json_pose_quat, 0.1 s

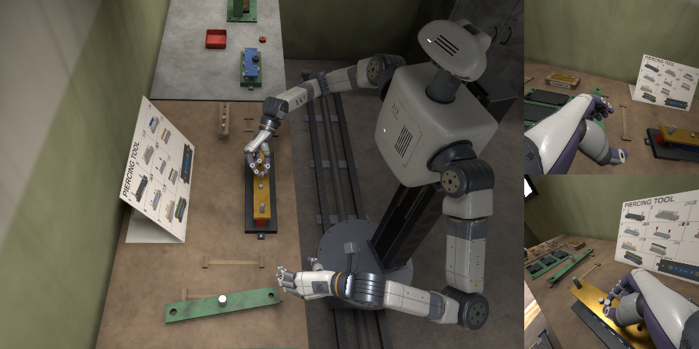R 500 -132 132, -7 72 -69, 100 8 -1, 2, tips 15 35 124, 16 59 125, 7 45 63, -10 43 56, -22 41 50. L 520 249 198, 6 -76 -65, -100 -8 0, 70, tips 15 -4 124, 21 -90 125, 4 -90 126, -13 -89 122, -28 -92 108. Base. Camera 788 676 1219, -21 -58 -79, -96 28 4
{"right": {"position": [0.500, -0.132, 0.132], "rotation": [0.295, -0.623, -0.675, -0.265], "gripper": 0.002, "thumb": [0.015, 0.035, 0.124], "index": [0.016, 0.059, 0.125], "middle": [0.007, 0.045, 0.063], "ring": [-0.010, 0.043, 0.056], "little": [-0.022, 0.041, 0.050]}, "left": {"position": [0.520, 0.249, 0.198], "rotation": [0.285, 0.667, -0.615, 0.310], "gripper": 0.070, "thumb": [0.015, -0.004, 0.124], "index": [0.021, -0.090, 0.125], "middle": [0.004, -0.090, 0.126], "ring": [-0.013, -0.089, 0.122], "little": [-0.028, -0.092, 0.108]}, "base": [0.000, 0.000, 0.000]}

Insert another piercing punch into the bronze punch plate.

{"right": {"position": [0.500, -0.132, 0.118], "rotation": [0.294, -0.623, -0.675, -0.265], "gripper": 0.000, "thumb": [0.016, 0.047, 0.120], "index": [0.017, 0.048, 0.121], "ring": [-0.011, 0.042, 0.056], "little": [-0.021, 0.041, 0.050]}, "left": {"ring": [-0.013, -0.090, 0.122], "little": [-0.028, -0.091, 0.109]}}
